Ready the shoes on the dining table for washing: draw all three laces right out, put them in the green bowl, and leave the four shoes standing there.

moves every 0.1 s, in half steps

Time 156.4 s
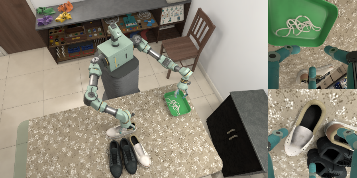C558 R474849369500600500523500403115t500434647i557533647m445532647e412772399 L595839439487591460590494457061t500538646i533481646m467481646e572818518

R480478479508606502500t500502500i496497500m503498500 L491418510521408538500
R478486476506610502500t500502500i496498500 L482422515521404538500
R476492476506612502500t500503500 L473426525521404538500
R474492475506612502500t500499500 L461434536520402536500
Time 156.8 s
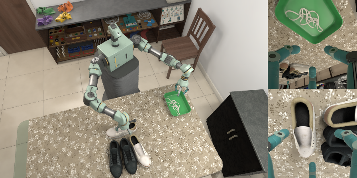C558 R471846366500600504468503405108t500436647i553531647m447531647e412772399 L593828440488593464599514504061t500538646i533481646m467481646e576808518

R473494472506612502500t500506500i491495500m509495500 L452442545520402536500
R473494472506612502500t500502500i500499500m500500499 L442450555521402534500
R473496472506612502500i502501500m498501500 L435456559521400534500e530450556
R473494472506612502500 L432458562521400534500
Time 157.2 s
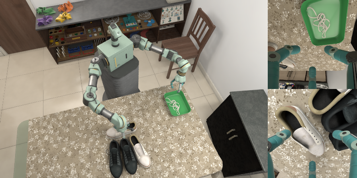C558 R468846361502600506421505438102t500439647i551529647m449529646e410774399 L585820447490594468580527553061t500538646i533481646m467481646e581799527

R473494472506614502500 L429460563519402533500
R473494472506614502500 L435462559517408531500
R473496472506614502500 L441466552516420528500
R473494472504612499500 L459476537512444521500
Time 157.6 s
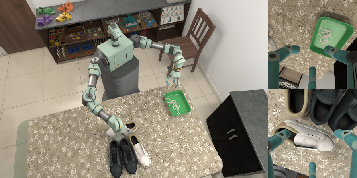C558 R464845357505600508400506493106t500439647i553531647m447530647e408776399 L576814456490595471541530586061t500538646i533481646m467481646e585790535

R473494472503612499500 L476486524
R475494473501612496500
R475494473499614496500
R474494475499614496500 L497496503499498502500
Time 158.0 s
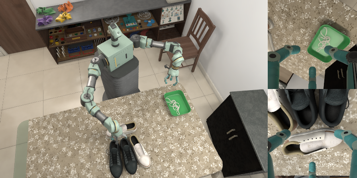C558 R460845352510599505413506549106t500439647i553531647m447530647e404777399 L573813458489596473527529592061t500538646i533481646m467481646e586787538

R474494475497614495500
R473494474498612493500
R474494475498612493500
R474494475498614493500
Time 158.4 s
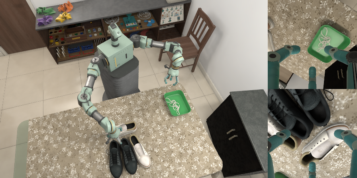C558 R457845347513599497454509589106t500439647i553531647m447530647e399778400 L572813458488595473527530592061t500538646i533481646m467481646e586787538

R476494476498614493500e489500501
R474494475497614495500
R474494475497614495500
R474494475497612495500
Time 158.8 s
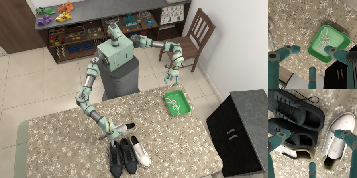C558 R453844343512599488511510599106t500439647i553531647m447530647e396778400 L572813458488595473527530592061t500538646i533481646m467481646e586787538

R476494476498614493500
R477494474496614492500
R477494474497608495500
R483494482497580497500
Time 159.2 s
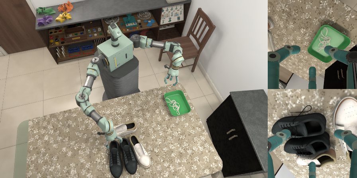C558 R449844338506598482564510576106t500439647i553531647m447530647e396779400 L572813458488595473527530592061t500538646i533481646m467481646e586787538

R490494491499548497500
hold
hold
hold
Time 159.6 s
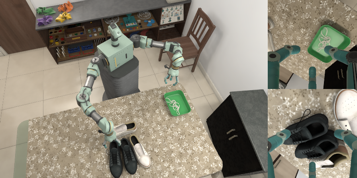C558 R448844337503598480579510561106t500439647i553531647m447530647e397779400 L572813458488595473527530592061t500538646i533481646m467481646e586787538

hold
Lt500499501
Lt500493502i496502502m504502502
Lt500471503i491503506m508505506
Lt500451496i486505508m512508508
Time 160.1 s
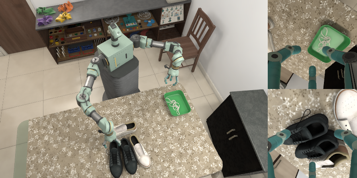C558 R448844337503598480579510561106t500439647i553531647m447530647e397779400 L572813458488595473527530592051t500528649i531482649m469482649e586787538

Lt500439482i481507505m516510506
Li487504503m511507503
hold
Lt500496497i496502500m504502500
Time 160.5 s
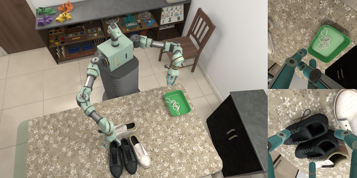C558 R448844337503598480579510561106t500439647i553531647m447530647e397779400 L572813458488595473527530592032t500471634i516486655m481490656e586787538

Lt500504503i496504497m505502497
Lt500518512i495506485m506503485
Lt500524513i499504467m503501467
Lt500521509i504501459m498498459
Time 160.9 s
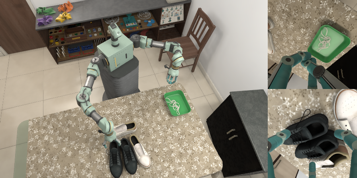C558 R448844337503598480579510561106t500439647i553531647m447530647e397779400 L572813458488595473527530592010t500481640i509495641m491496640e586787538

Lt500520508i507496471m493495471
Lt500516507i502496480
Lt500507502i503498494m497497493
Lt500502500i502499497
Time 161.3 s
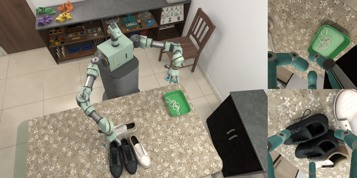C558 R448844337503598480579510561106t500439647i553531647m447530647e397779400 L572813458488595473527530592008t500499647i515491610m485491611e586787538

R499502504
R499522502500502500500
R502548501500504500500
R503572499500506500500
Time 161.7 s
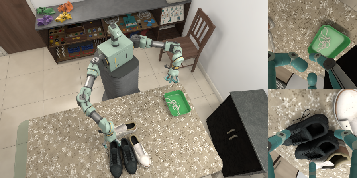C558 R448846337503598480579510560106t500439647i553531647m447530647e398780400 L572813458488595473527530592009t500500647i516491609m484490609e586787538

R503590499499506502500
R501592498
R500590500
R499580502498502499500
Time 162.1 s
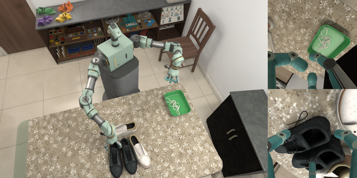C558 R448860336502598480581510558106t500439647i553531647m447530647e400787399 L572813458488595473527530592009t500500647i516491609m484490609e586787538

R499572504
R499562504
R499554504
R501546504
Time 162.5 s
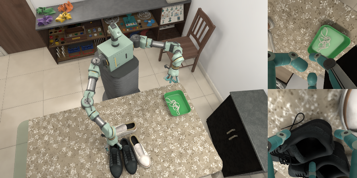C558 R448871336502598480581510558106t500439647i553531647m447530647e402793399 L572813458488595473527530592009t500500647i516491609m484490609e586787538

R501542504
R501528503
hold
hold
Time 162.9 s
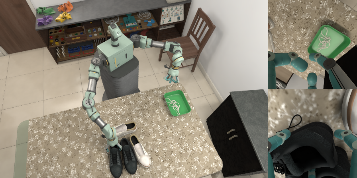C558 R448876336502598480581510557105t500439647i553531647m447529647e403796399 L572813458488595473527530592009t500500647i516491609m484490609e586787538

R501500504m500503500
hold
hold
Rt500509500i493496500m508498500
Rt500512500i490494500m510496500
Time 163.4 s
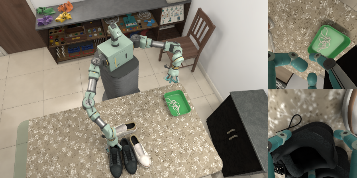C558 R448876336503598480581510557102t500441647i552530647m448528647e403797400 L572813458488595473527530592009t500500647i516491609m484490609e586787538

Rt500511500i490494500m510496500
Rt500496500i499500500m501501500
Rt500506500i488493499m514494499
Rt500517498i475486496m527486496
Rt500527496i466481492m536481492
hold
Ri468482492
Ri469482492
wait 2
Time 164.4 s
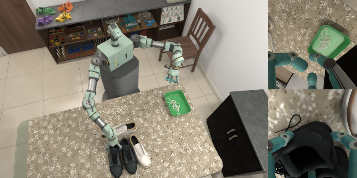C558 R448877336502598480581510558090t500446647i545526647m453526647e403797399 L572813458488595473527530592009t500500647i516491609m484490609e586787538

R499482502
R499464502
R499442502m533481492
R499420502
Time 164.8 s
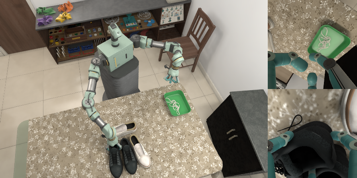C558 R448872336502598480581510558090t500446647i545525647m453526647e403795399 L572813458488595473527529592009t500500647i516491609m484490609e586787538

R501394504
R501374504m532480491
R502360507
R503358509
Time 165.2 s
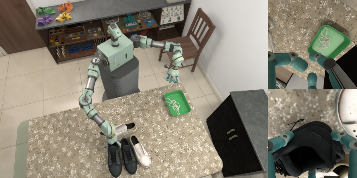C558 R448858336502598480581510558090t500446647i545525647m453526647e400786399 L572813458488595473527530592009t500500647i516491609m484490609e586787538

R512374521498490499500m532479491
R521398532500480500500
R526426542500466500500e492460504
R531448548498456499500e491470503
